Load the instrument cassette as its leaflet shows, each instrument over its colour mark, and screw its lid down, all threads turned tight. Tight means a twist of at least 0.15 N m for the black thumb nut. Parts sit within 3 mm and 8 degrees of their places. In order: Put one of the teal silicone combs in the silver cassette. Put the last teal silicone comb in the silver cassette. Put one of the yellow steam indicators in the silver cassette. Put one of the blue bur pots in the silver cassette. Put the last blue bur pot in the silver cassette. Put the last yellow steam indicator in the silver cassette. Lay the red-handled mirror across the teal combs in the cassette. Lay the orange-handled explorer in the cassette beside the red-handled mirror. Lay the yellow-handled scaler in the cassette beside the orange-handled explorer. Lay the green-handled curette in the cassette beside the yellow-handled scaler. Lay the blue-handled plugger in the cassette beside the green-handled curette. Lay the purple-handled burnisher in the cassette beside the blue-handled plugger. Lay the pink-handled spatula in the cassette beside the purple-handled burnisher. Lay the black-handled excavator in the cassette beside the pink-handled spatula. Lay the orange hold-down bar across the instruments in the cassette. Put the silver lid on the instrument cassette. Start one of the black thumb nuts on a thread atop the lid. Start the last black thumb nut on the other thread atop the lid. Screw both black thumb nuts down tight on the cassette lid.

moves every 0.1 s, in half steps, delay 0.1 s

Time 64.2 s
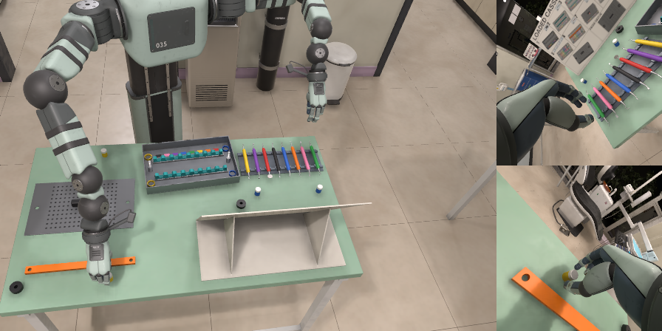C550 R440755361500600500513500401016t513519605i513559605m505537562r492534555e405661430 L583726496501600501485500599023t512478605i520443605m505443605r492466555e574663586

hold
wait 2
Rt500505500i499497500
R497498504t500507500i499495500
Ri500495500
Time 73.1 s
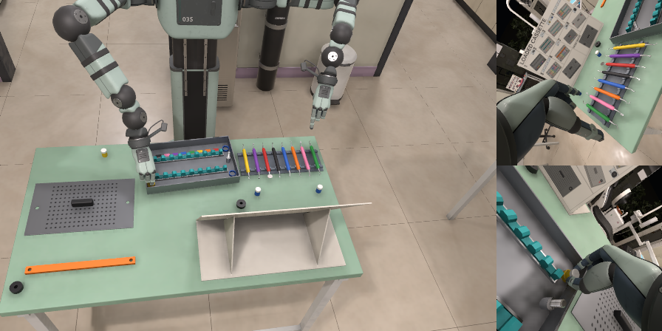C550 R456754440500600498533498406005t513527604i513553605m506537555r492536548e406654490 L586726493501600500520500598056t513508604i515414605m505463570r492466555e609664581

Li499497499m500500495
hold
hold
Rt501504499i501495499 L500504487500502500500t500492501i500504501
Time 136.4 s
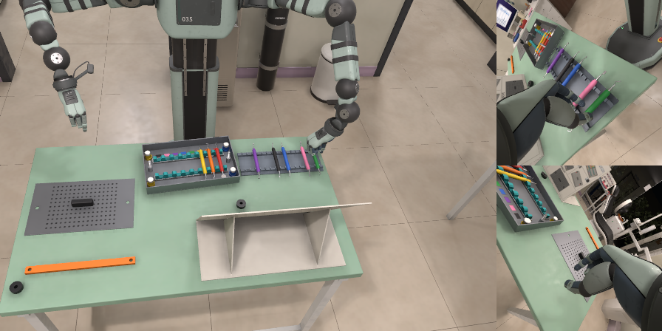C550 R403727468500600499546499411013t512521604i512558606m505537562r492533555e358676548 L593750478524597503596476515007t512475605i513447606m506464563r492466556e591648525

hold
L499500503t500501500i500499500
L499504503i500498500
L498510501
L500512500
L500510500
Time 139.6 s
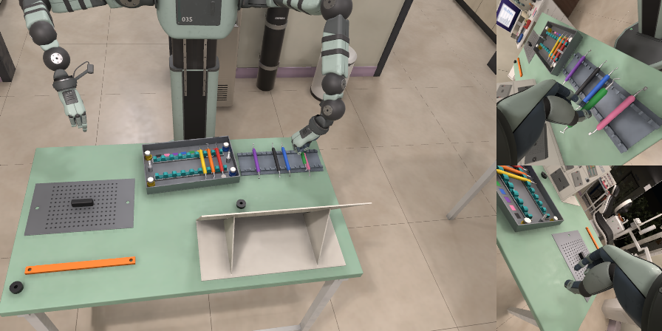C550 R403727468500600499546499411013t512521604i512558606m505537562r492533555e358676548 L575742468524597504596475516000t513470605i514450606m506463556r492466550e585642521

L400498464500496500500
L397498471
L395498476498498501500
L394500483e455512469
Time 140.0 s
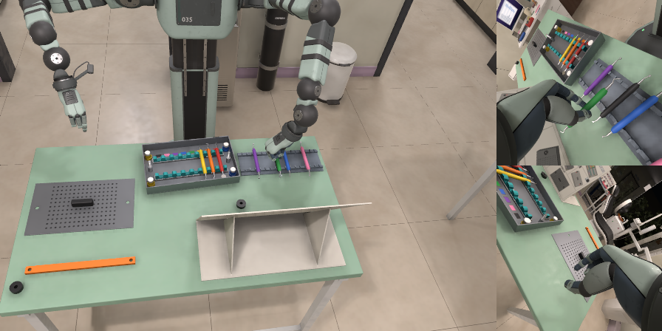C550 R403727468500600499546499411013t512521604i512558606m505537562r492533555e358676548 L553741459524597505595475518001t513470605i514450606m506462554r492465548e574643512

L392498488500498500500e454512472
L393498495500496500500e450508474
L392498500
L392498509499498503500
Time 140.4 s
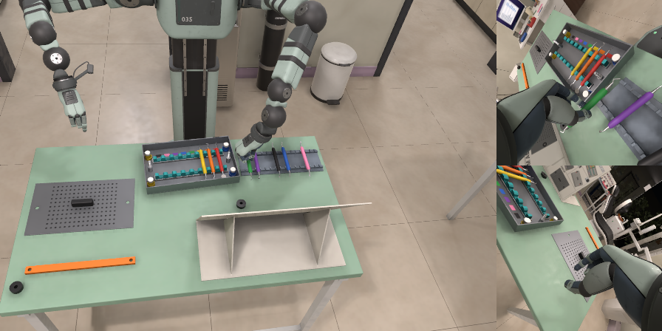C550 R403727468500600499546499411013t512521604i512558606m505537562r492533555e358676549 L527741456524597505595475520001t513470605i514450606m506462554r492465548e561645505

L393498515499498503500
L395500519498498501500
L398506521
L407518521500498500500
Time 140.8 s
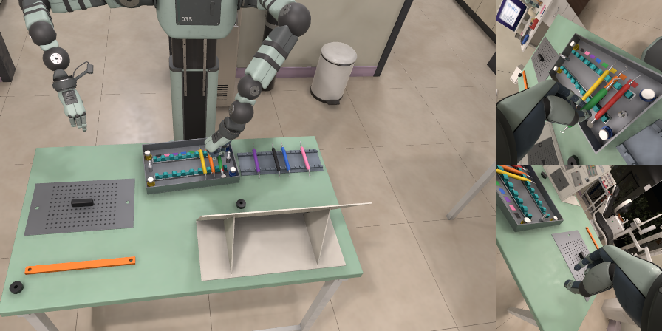C550 R403727468500600499546499411013t512521604i512558606m505537562r492533555e358676549 L507741458524597505595476521001t513470605i514450606m506462554r492465548e552645503

L423530517
L452536512
L480536508
L497524504
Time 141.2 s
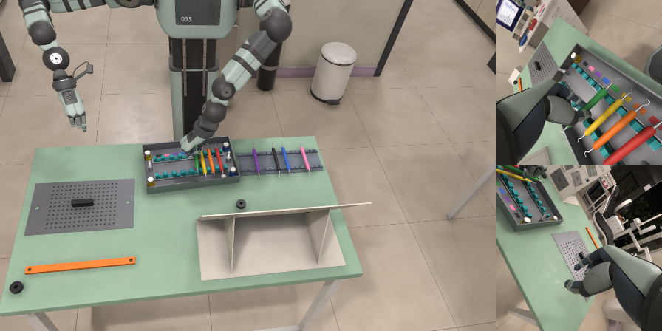C550 R402727468500600499546499411013t512521604i512558606m505537562r492533555e358676548 L490748461524597506594475522001t513470605i514450606m506462554r492465548e540651500

L502510504
L501502502
L501500502t502492497
hold
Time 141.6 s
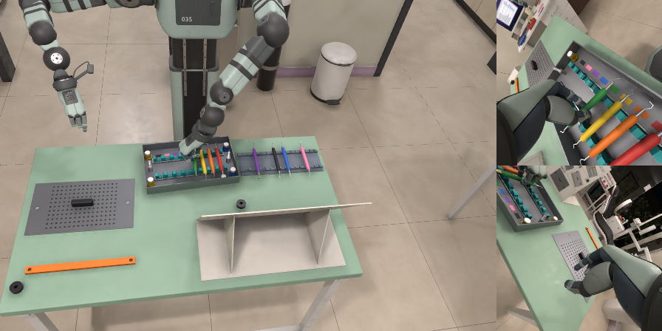C550 R403727468500600499546499411013t512521604i512558606m505537562r492533555e358676548 L489751461524597505594476522001t513470605i514450606m506462554r492465548e540653499

hold
hold
hold
hold
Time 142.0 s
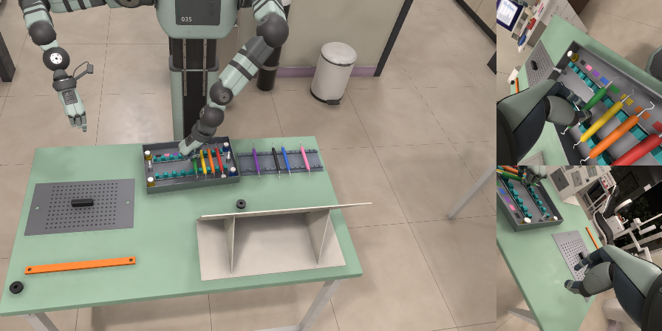C550 R403727468500600499546499411013t512521604i512558606m505537562r492533555e358676548 L489751461524597505594476522001t513470605i514450606m506462554r492465548e540653499

hold
L504500503
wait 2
L502498504
hold
L502500504500498500500
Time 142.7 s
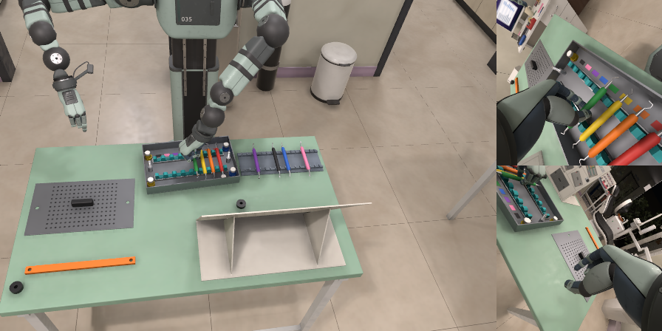C550 R403727468500600499546499411013t512521604i512558606m505537562r492533555e358676548 L490751461524597505594476522001t513470605i514450606m506462554r492465548e540653499

L501504502
L501508502
L503510501e499518498
L504510503
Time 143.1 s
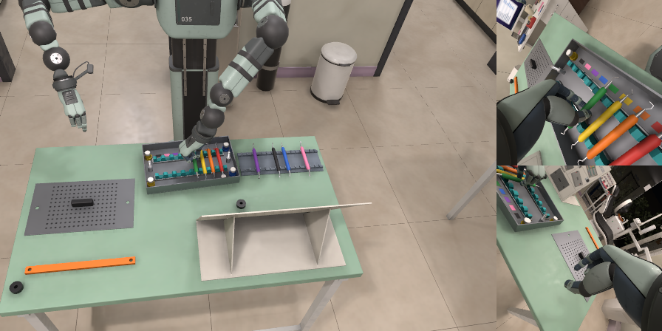C550 R403727468500600499546499411013t512521604i512558606m505537562r492533555e358676548 L490753461524597506594475523001t513470605i514450606m506462554r492465548e540654499

L504510503
L502510504
L501510502
L501506502
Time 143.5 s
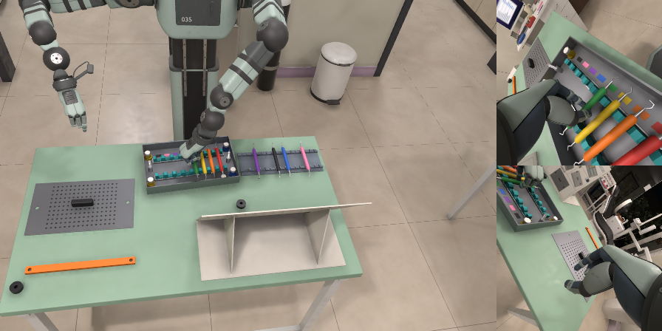C550 R403727468500600499546499411013t512521604i512558606m505537562r492533555e358676548 L490755461524597506594475523001t513470604i514450606m506462554r492465548e540656499

hold
L502500504
hold
Lt501493498
Lt500497499i500503499
Lt500501500i500499500
hold
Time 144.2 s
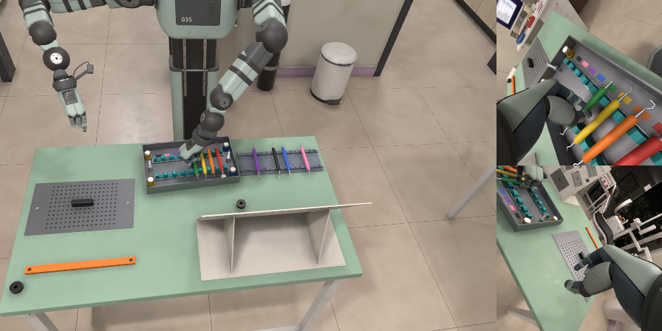C550 R403727468500600499546499411013t512521604i512558606m505537562r492533555e358676548 L490756461524597506594475523002t513471605i514450606m506462554r492465548e540657499

Lt500501500i500499500
Li500499500
Lt501502500i500498500
Lt501503500i500497500
Lt500503500
Li499499500m500501504r500501503
Lm500500505r500501505
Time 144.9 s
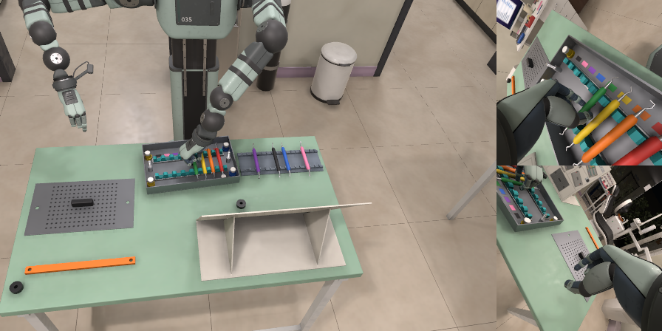C550 R403727468500600499546499411013t512521604i512558606m505537562r492533555e358676548 L490756461524597506594475523007t514474605i514446606m506462554r492465548e540657499

L504484503t499500500m500500505
L504464503r500500504
L515446503i500501500r500500503
L533438507500502500500m499500502
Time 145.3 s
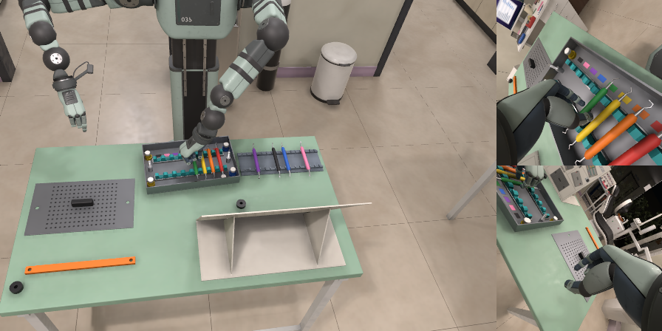C550 R403727468500600499546499411013t512521604i512558606m505537562r492533555e358676548 L490752461524597506594475523008t513475605i513446606m506463559r492466553e541654499

L560448511
L584466515501502502500
L601484517501504502500m500500501e575480522
L606494517500504500500m500500501e574488525
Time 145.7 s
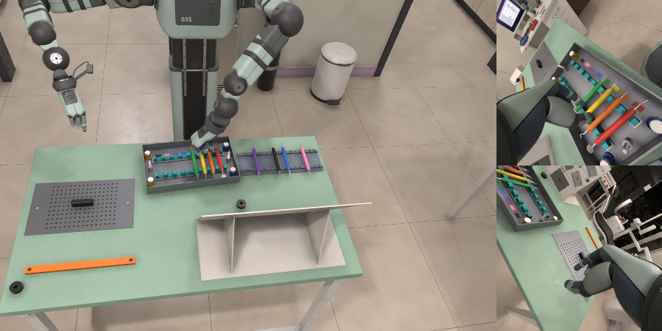C550 R403727469500600499546499411013t512521604i512558606m505537562r492533555e358676548 L501742463523597505595476522008t513475605i513446606m505463561r492466555e551644503

L604498518e566492527
L604498518500504500500m500500501e560490529
L604498518e560492532
L604500518500504500500e555496532
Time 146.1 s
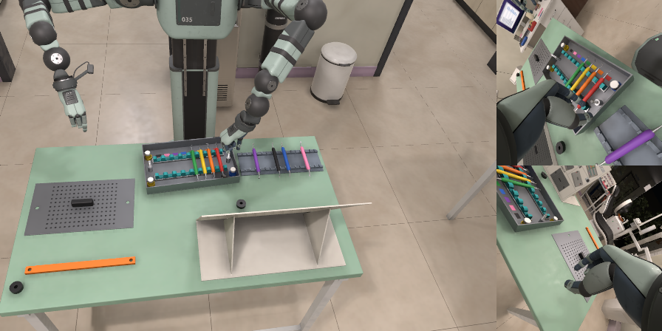C550 R403727468500600499546499411013t512521604i512558606m505537562r492533555e358676548 L526741467523597504595477519008t513475605i513447606m505463562r492466555e570641511

L607500519
L606498517500502500500
L606500517500504500500
L603504516
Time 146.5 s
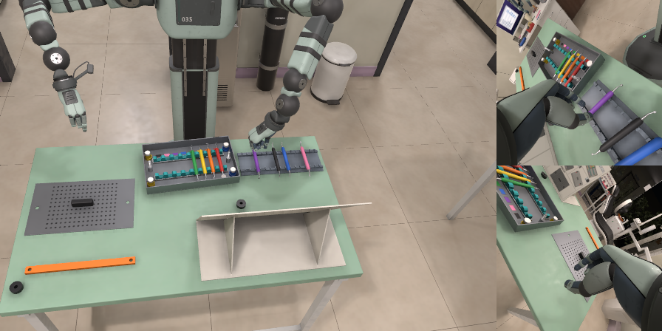C550 R403727468500600499546499411013t512521604i512558606m505537562r492533555e358676548 L549741470523597504596477517008t513475605i513447606m505463562r492466555e581640518

L589518515502502499500
L572532512501502497500
L546540510
L521536505500502500500
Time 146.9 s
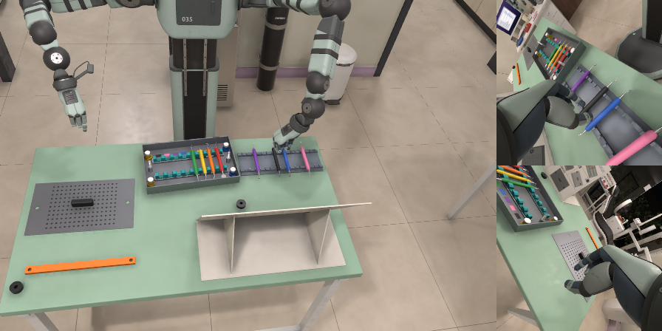C550 R403727469500600499546499411013t512521604i512558606m505537562r492533555e358676548 L565745473523597504596476515008t513475605i513447606m505463562r492466555e584642521

L506526503
L499512503
hold
L499500503
